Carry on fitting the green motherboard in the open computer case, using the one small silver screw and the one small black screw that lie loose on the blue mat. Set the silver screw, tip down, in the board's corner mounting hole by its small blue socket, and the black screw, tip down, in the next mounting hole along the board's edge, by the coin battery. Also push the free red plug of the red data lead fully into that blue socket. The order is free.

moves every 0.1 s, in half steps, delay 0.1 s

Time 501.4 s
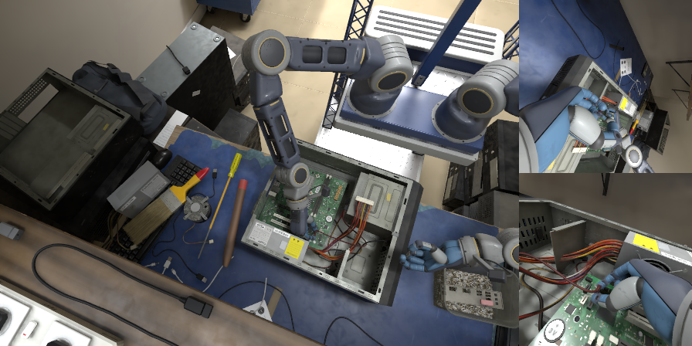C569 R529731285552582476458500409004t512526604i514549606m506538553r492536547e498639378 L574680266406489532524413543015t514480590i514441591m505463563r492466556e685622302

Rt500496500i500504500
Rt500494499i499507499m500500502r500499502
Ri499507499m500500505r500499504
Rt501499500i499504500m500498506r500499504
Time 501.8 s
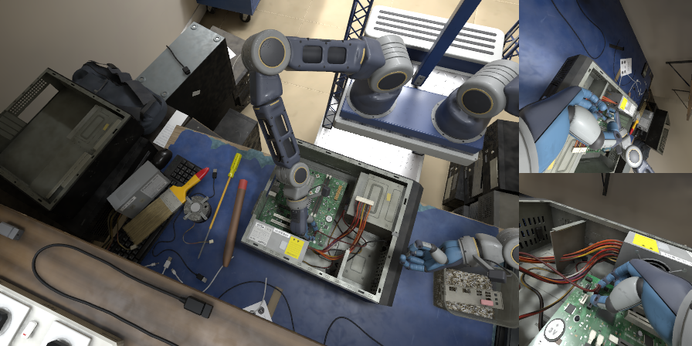C569 R529731285552582476458500409010t512523604i514553606m506538553r492536547e498638378 L574680266406489532524413543015t514480590i514441591m505463563r492466556e685622302

Ri499501500m500499506r500499505
Rm500500505r500499504
R500496500m500500502r500499504
R500494500m500500502
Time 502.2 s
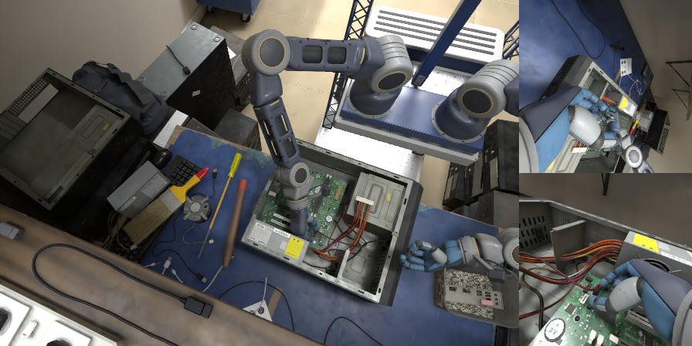C569 R529731285552582476458500409012t513522604i513557606m506536560r492534553e498638378 L574680266406489532524413543015t514480590i514441591m505463563r492466556e685622302

R501492503
R501488503501500503500
R502482501502502505500
R504478502503502512500
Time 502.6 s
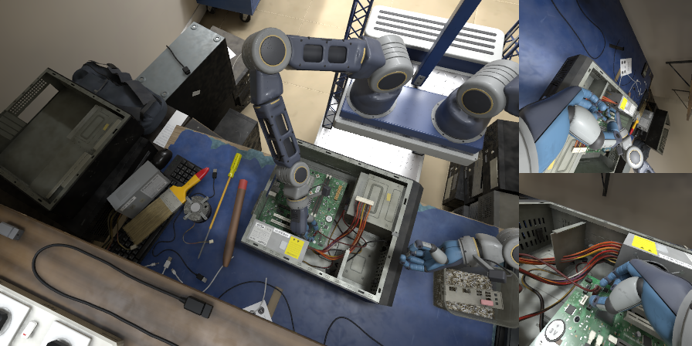C569 R529730285551582476458500409012t513522604i513557605m506536562r492534555e499637378 L574680266406489532524413543015t514480590i514441591m505463563r492466556e685622302

R504478500507502520500
R506482501510504528500
R506482501510506533500
R506480501510506533500
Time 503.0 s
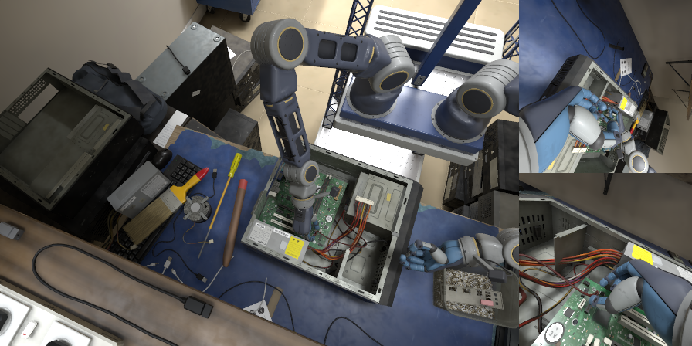C569 R529726285539590479456498410012t513522604i513557605m506536562r492534555e508623369 L574680266406489532524413543015t514480590i514441591m505463563r492466556e685622302

R506480501510504533500
R504482500510504528500
R504486502508504523500
R502492501504502515500
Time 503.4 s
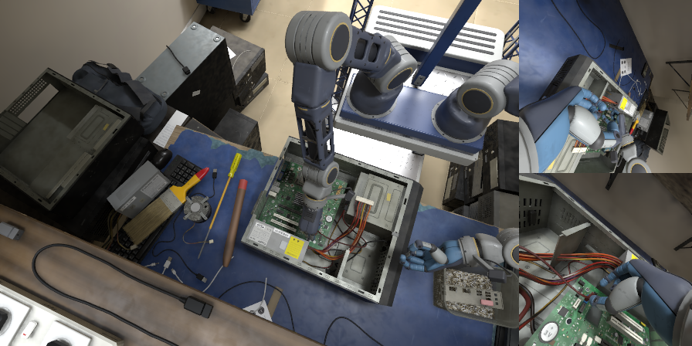C569 R530723285516598485454494411012t513522604i513557605m506536562r492534555e526608356 L574680266406489532524413543015t514480590i514441591m505463563r492466556e685622302

R502496501
hold
hold
hold
hold
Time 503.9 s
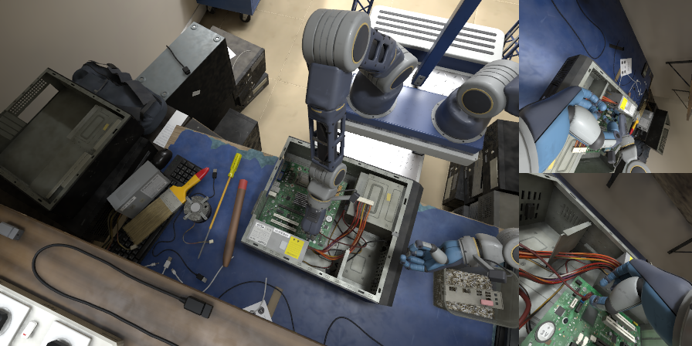C569 R530722285509599487453493412012t513522604i513557605m506536562r492534555e532606353 L574680266406489532524413543015t514480590i514441591m505463563r492466556e685622302

R500502504495504496500t500499500i500501500
R498504506491510490500
R495506507487514486500
R497506507484516482500t500499500
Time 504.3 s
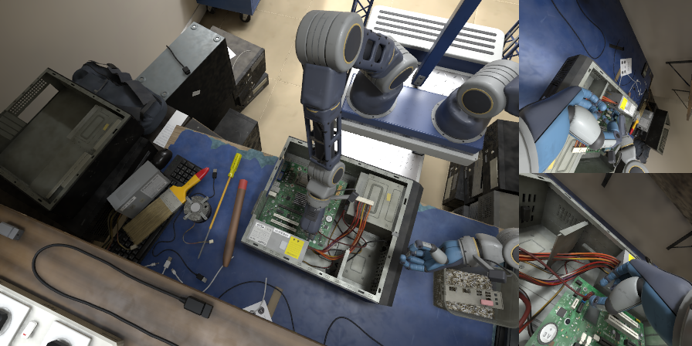C569 R530722285514598483449492415013t513521604i513558605m506536562r492534555e529607354 L574680266406489532524413543015t514480590i514441591m505463563r492466556e685622302

R496508509483516480500
R496508509483518480500
R496508509482518481500e444546535
R496508509482516481500e446548536
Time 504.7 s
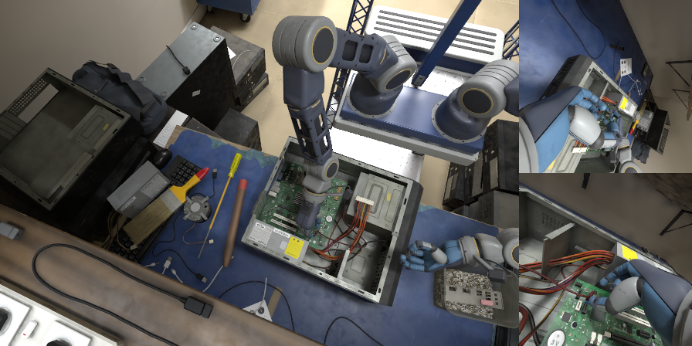C569 R529724287524592468437490423014t512521604i513558605m506536562r492534555e518614360 L574680266406489532524413543015t514480590i514441591m505463563r492466556e685622302

R497510507486514483500
R499510502488510488500
R503514497493506495500
R506514496497502497500
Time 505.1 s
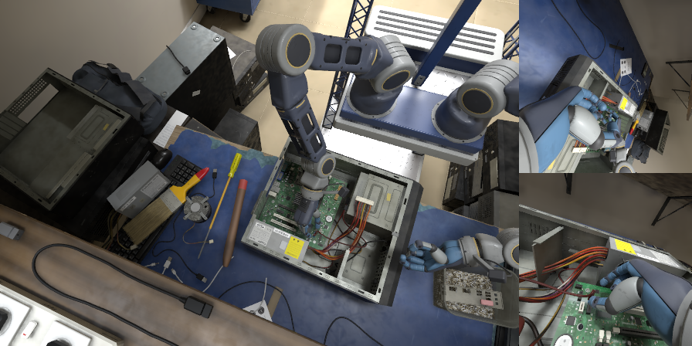C569 R528727287530585456429489431014t512521604i513558605m506536562r492534555e509623365 L574680266406489532524413543015t514480590i514441591m505463563r492466556e685622302

R507514494
R505514493
hold
hold
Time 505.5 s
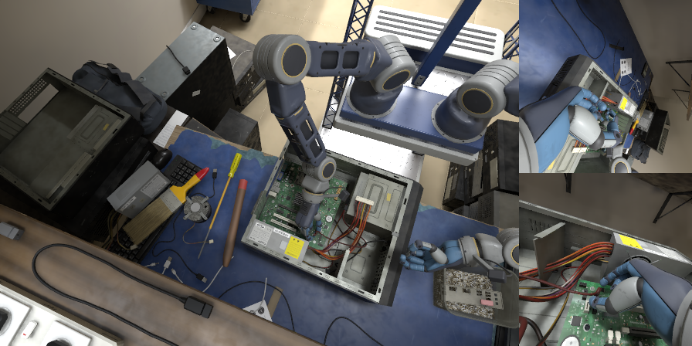C569 R530730285531584455428490431014t512521604i513558605m506536562r492534555e507627363 L574680266406489532524413543015t514480590i514441591m505463563r492466556e685622302

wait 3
R500500500t500505500i500495500
R498500499
Rt500505500i500495500
Rt500502500i500494500
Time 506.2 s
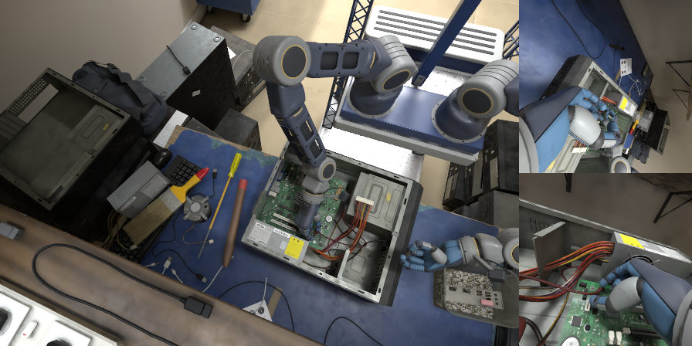C569 R529730285531584456428490431010t513523605i513555606m506536562r492534555e507628363 L574680266406489532524413543015t514480590i514441591m505463563r492466556e685622302

Rt500499500i500494500
Ri501494500
Ri501494500
Rt500505499i500496499
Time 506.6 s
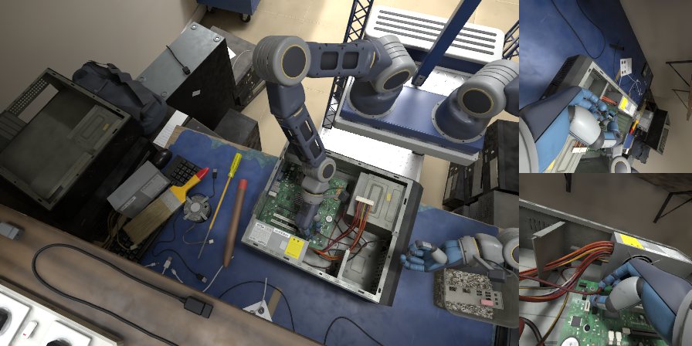C569 R529730285531584455428490431007t513523605i513549606m506536562r492534555e507628363 L574680266406489532524413543015t514480590i514441591m505463563r492466556e685622302

Rt501511498i501492497m500500498r500500498
Rt501513497i502490496m500500497
Rr500500497
Rm500500497
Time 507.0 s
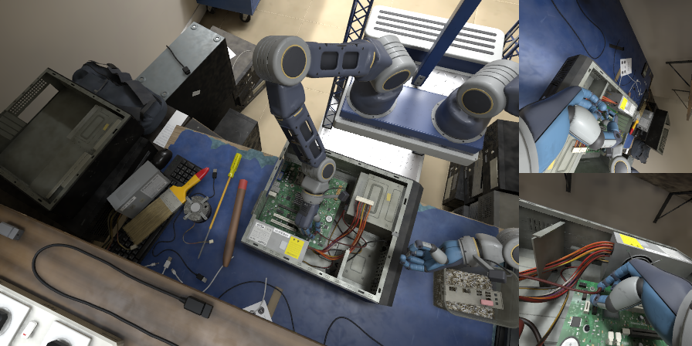C569 R529730285531584455428490431005t513524605i513547606m506536560r492534554e507628363 L574680266406489532524413543015t514480590i514441591m505463563r492466556e685622302

Rm500500497r500500498
Rr500500498
hold
Rm500500497r500500498
R500498500502494501500
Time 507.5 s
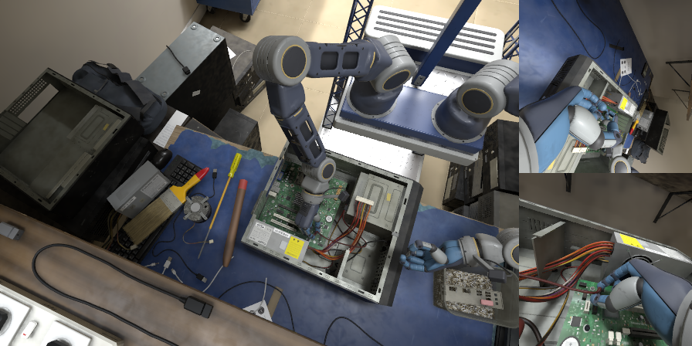C569 R529730285531584456428490431005t512525605i514548606m506536557r492534551e507628363 L574680266406489532524413543015t514480590i514441591m505463563r492466556e685622302

R500496500504488500500r500500498
R498496499505482498500
R499496497506476496500m500501499r500501498
R499498497508472497500
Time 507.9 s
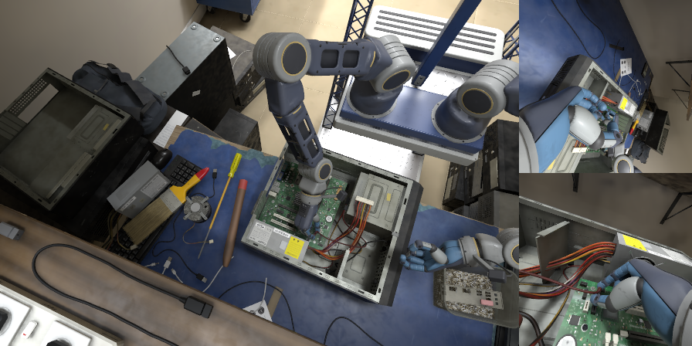C569 R529730285535585461434492425005t512525605i514548606m506536554r492534549e507627365 L574680266406489532524413543015t514480590i514441591m505463563r492466556e685622302

R499498497508472497500
R499498497507474499500
R498498499507478499500r500501499
R500498500504486500500
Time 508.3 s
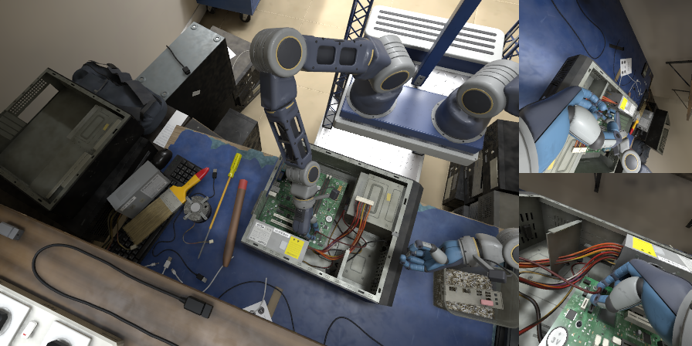C569 R529730284543586474451498413005t512525605i514547606m506537553r492535548e505628369 L574680266406489532524413543015t514480590i514441591m505463563r492466556e685622302

hold
hold
hold
hold
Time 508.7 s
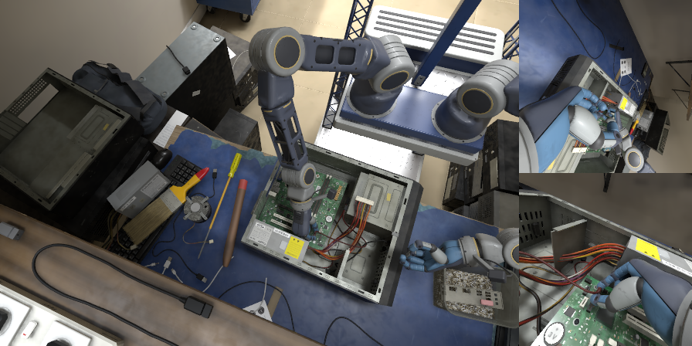C569 R529730284545587478456500410005t512525605i514547606m506537553r492536547e504628369 L574680266406489532524413543015t514480590i514441591m505463563r492466556e685622302

R500500500t502515496i502486495
Rt502518494i502484493r500501500
R500502500i502484493
R502504501i502484493
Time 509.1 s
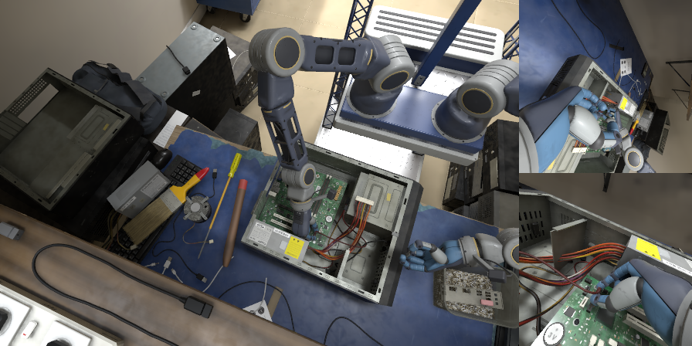C569 R529730284545587478456500410005t512525605i515547606m506537553r492536547e504629369 L574680266406489532524413543015t514480590i514441591m505463563r492466556e685622302

R502504501
R502506501
R500506500
R500506500
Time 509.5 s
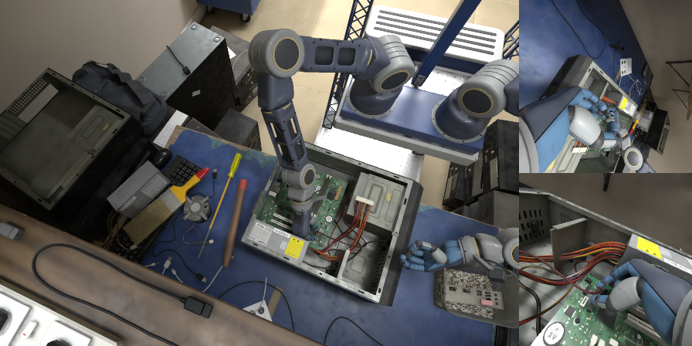C569 R529731284545587478456500410004t512525605i516546606m506537553r492536547e504629369 L574680266406489532524413543015t514480590i514441591m505463563r492466556e685622302

hold
R502504501
hold
hold
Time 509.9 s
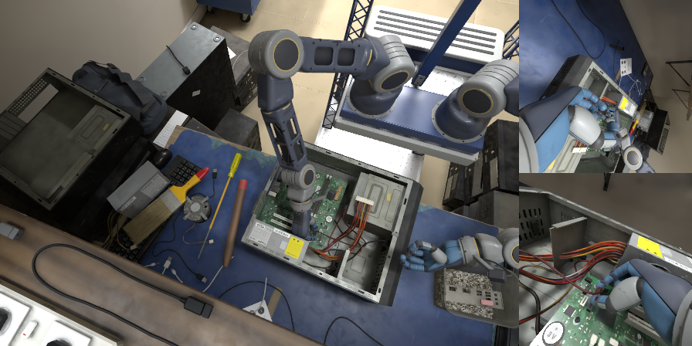C569 R529731284545587478456500410005t512524605i517546605m506537553r492536547e504630369 L574680266406489532524413543015t514480590i514441591m505463563r492466556e685622302

R502502501
R504500502
R504498502
R506498502
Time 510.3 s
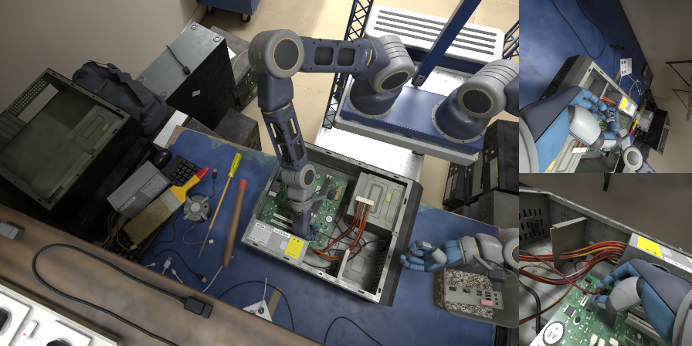C569 R529731284545587478456500410005t512524605i517546605m506537553r492536547e504629369 L574680266406489532524413543015t514480590i514441591m505463563r492466556e685622302

hold
R506500502
hold
hold
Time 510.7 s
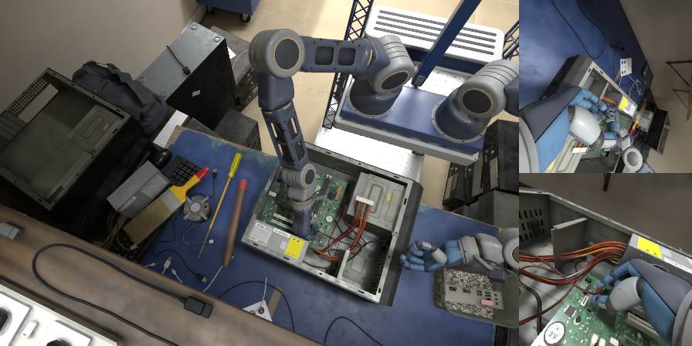C569 R530731284545587478456500410004t512525604i517546606m506537553r492536547e504629369 L574680266406489532524413543015t514480590i514441591m505463563r492466556e685622302

hold
hold
hold
hold
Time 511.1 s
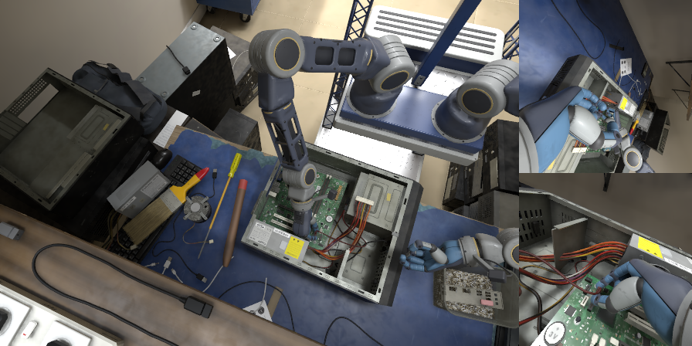C569 R530731284545587478456500410004t512525604i517546606m506537553r492536547e504629369 L574680266406489532524413543015t514480590i514441591m505463563r492466556e685622302

hold
hold
hold
hold
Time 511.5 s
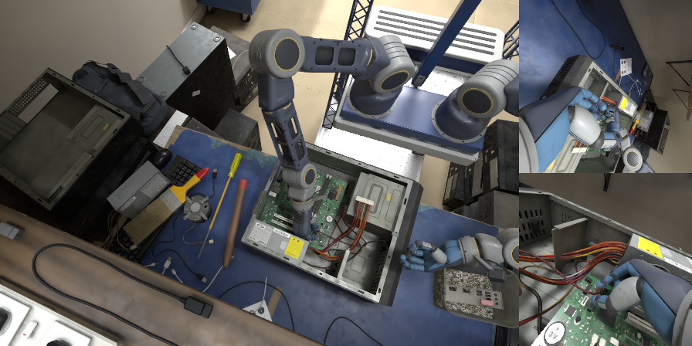C569 R530731284545587478456500410004t512525604i517546606m506537553r492536547e504629369 L574680266406489532524413543015t514480590i514441591m505463563r492466556e685622302

R504498502
R506498502
R505498504
R505498504
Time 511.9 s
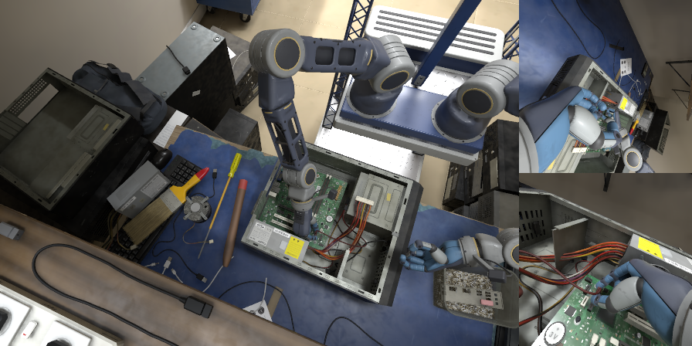C569 R530731285545587478456500410004t511525604i517546606m506537553r492536547e504629369 L574680266406489532524413543015t514480590i514441591m505463563r492466556e685622302

hold
hold
hold
hold
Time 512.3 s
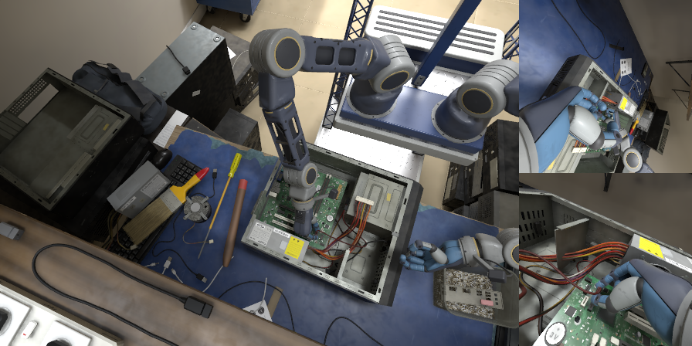C569 R530731285545587478456500410004t511525604i517547606m506537553r492536547e504629369 L574680266406489532524413543015t514480590i514441591m505463563r492466556e685622302

R497498501
R494498499
hold
R497498501
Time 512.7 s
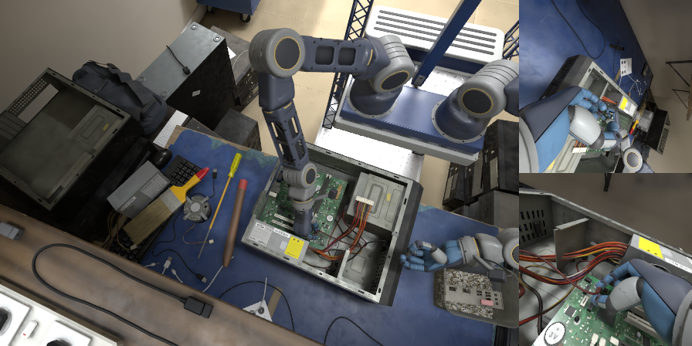C569 R530731285545587478456500410004t512525604i517546606m506537553r492536547e504629369 L574680266406489532524413543015t514480590i514441591m505463563r492466556e685622302

hold
hold
hold
R499498506
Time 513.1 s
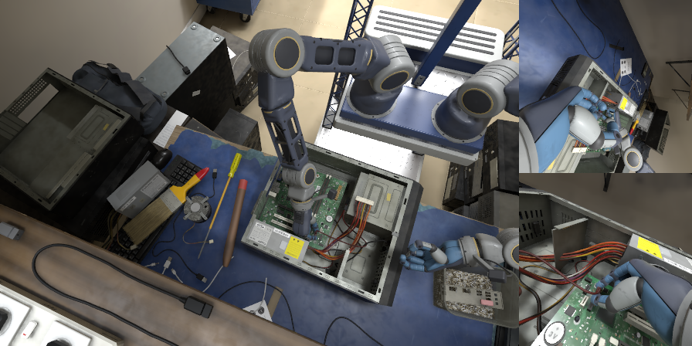C569 R530731285545587478456500410004t512525604i517547606m506537553r492536547e504629369 L574680266406489532524413543015t514480590i514441591m505463563r492466556e685622302

R501498507
R504498502
R505498493
R502498496
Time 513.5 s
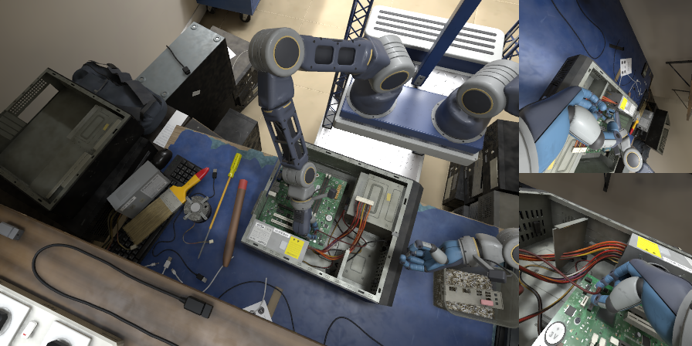C569 R530731285545587478456500410004t511525604i517547606m506537553r492536547e504629369 L574680266406489532524413543015t514480590i514441591m505463563r492466556e685622302

R498498504
hold
hold
hold
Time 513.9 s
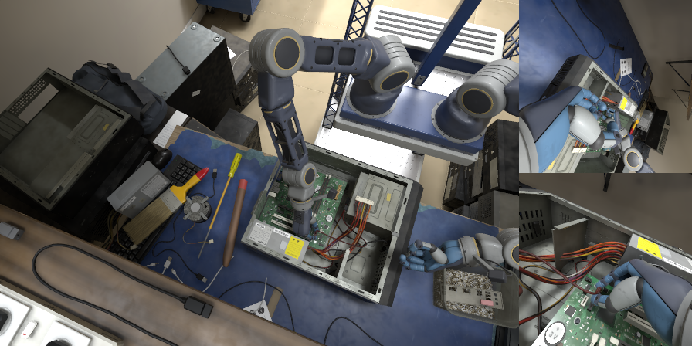C569 R530731285545587478456500410004t511525604i517547606m506537553r492536547e504629369 L574680266406489532524413543015t514480590i514441591m505463563r492466556e685622302

R501500503
hold
R499500502
hold
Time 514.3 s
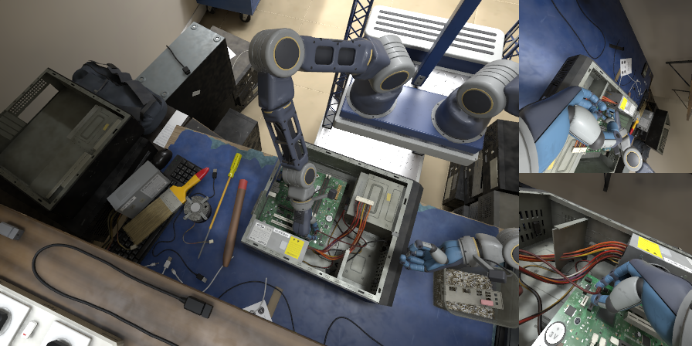C569 R530731285545587478456500410004t512525604i517547606m506537553r492536547e504629369 L574680266406489532524413543015t514480590i514441591m505463563r492466556e685622302

hold
hold
Rt502513496i499489495m500500501r500499502
Rt501504499i498500498m500500505r500498505
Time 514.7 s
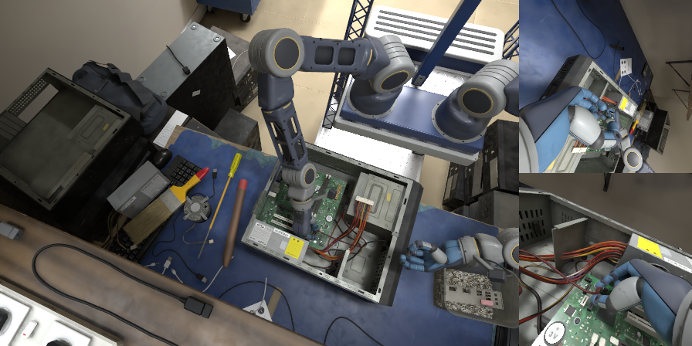C569 R530731285545587478456500410004t512525604i517547606m506537553r492536547e504629369 L574680266406489532524413543015t514480590i514441591m505463563r492466556e685622302

Rt501498500i497508500
Rt501497500i498510500m500498507r500498506
Rt501496500i498509500m499500505r500499505
Ri499505500m500500502
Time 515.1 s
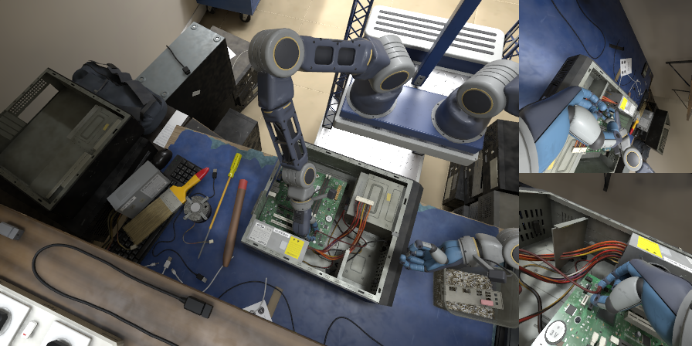C569 R529731285545587478456500410008t512524604i514553605m506537558r492534552e504629369 L574680266406489532524413543015t514480590i514441591m505463563r492466556e685622302

Rt500499500i499501500m500500502
Ri500499500m500500501
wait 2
R496486505
R491474507
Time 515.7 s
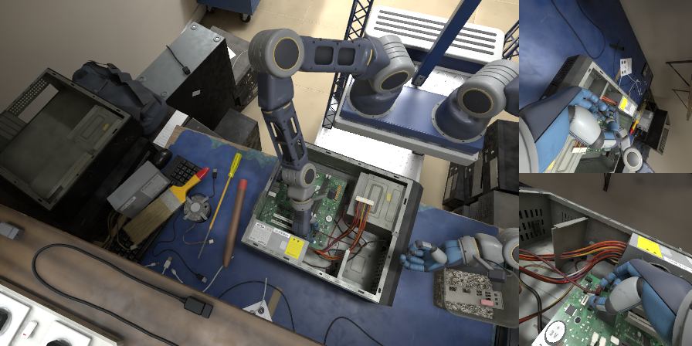C569 R529731285545587478456500410012t513522604i513557605m505536562r492534555e504629369 L574680266406489532524413543015t514480590i514441591m505463563r492466556e685622302

R490470509501500507500
R494470508503500514500
R499470506504500521500
R502470505504500526500
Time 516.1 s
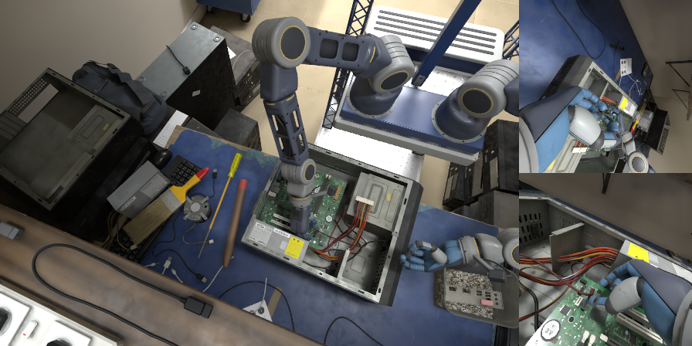C569 R527725286538590479456498410012t513522604i513557605m505536562r492534556e511618368 L574680266406489532524413543015t514480590i514441591m505463563r492466556e685622302

R502474505503500523500
R500482504501502518500
hold
R501496503501500503500
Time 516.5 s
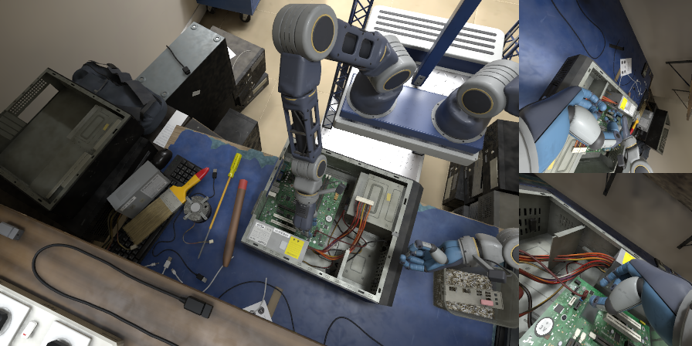C569 R527721287525595481456493410012t513522604i513557605m505536562r492534556e519610364 L574680266406489532524413543015t514480590i514441591m505463563r492466556e685622302

hold
hold
hold
R500478504495502507500
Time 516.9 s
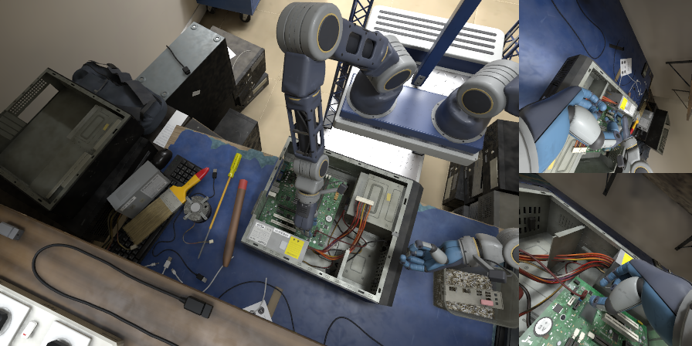C569 R527720287524595481456493410012t513522604i513557605m505536562r492534556e520610363 L574680266406489532524413543015t514480590i514441591m505463563r492466556e685622302

R501456507491504516500
R502438510489506521500
R502428510486508527500
R501430509486510529500
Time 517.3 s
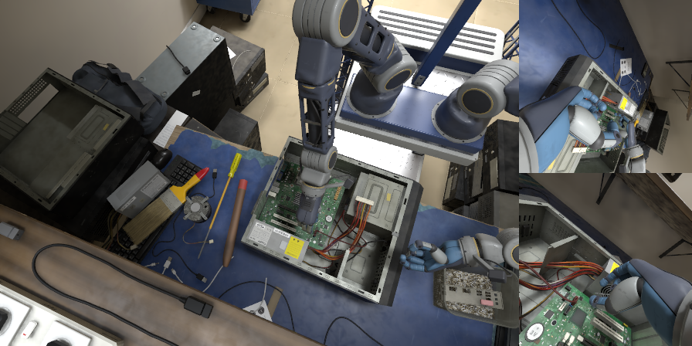C569 R527710288511596474455482413012t513522604i513557605m505536562r492534556e528602365 L574680266406489532524413543015t514480590i514441591m505463563r492466556e685622302

R499436506486510529500
R497444503486510529500
R497450503486508527500
R497460503489506521500
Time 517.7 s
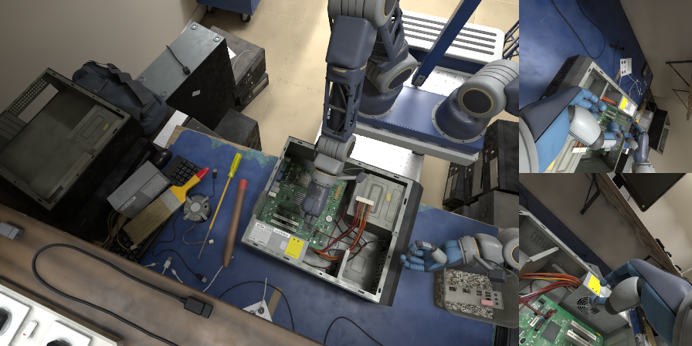C569 R526697289488592464455462419012t513522604i513557605m505536562r492534556e543593366 L574680266406489532524413543015t514480590i514441591m505463563r492466556e685622302

R499472502492506514500
R499486502497504507500
hold
hold
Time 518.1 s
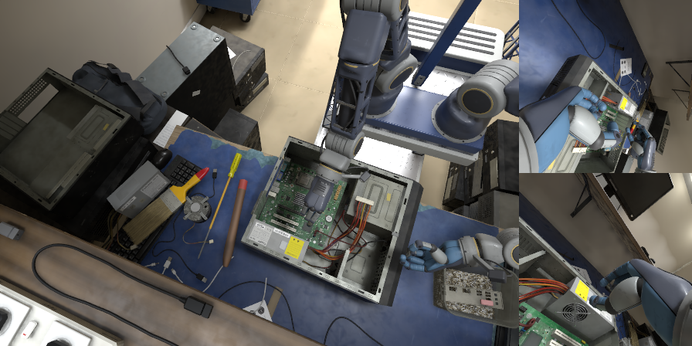C569 R525692289478589460456455423012t513522604i513557605m505536562r492534556e548590366 L574680266406489532524413543015t514480590i514441591m505463563r492466556e685622302

hold
hold
hold
hold
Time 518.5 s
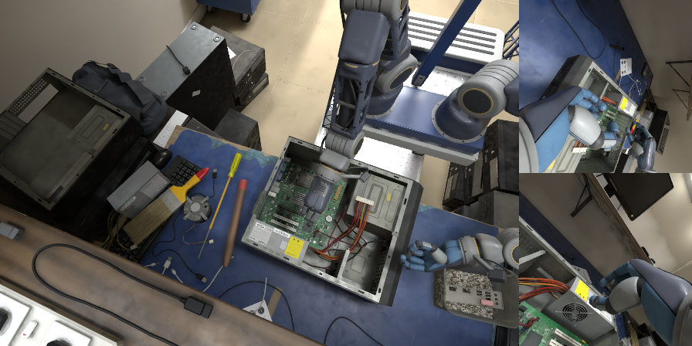C569 R525692289478589461456455422012t513522604i513557605m505536562r492534556e548590366 L574680266406489532524413543015t514480590i514441591m505463563r492466556e685622302

hold
hold
hold
hold
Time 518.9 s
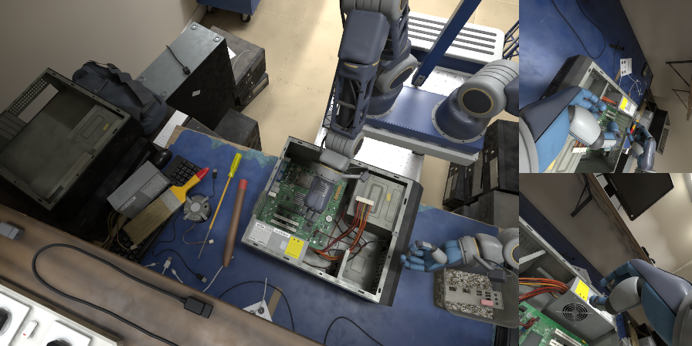C569 R525692289478589461456455422012t513522604i513557605m505536562r492534556e548590366 L574680266406489532524413543015t514480590i514441591m505463563r492466556e685622302

done
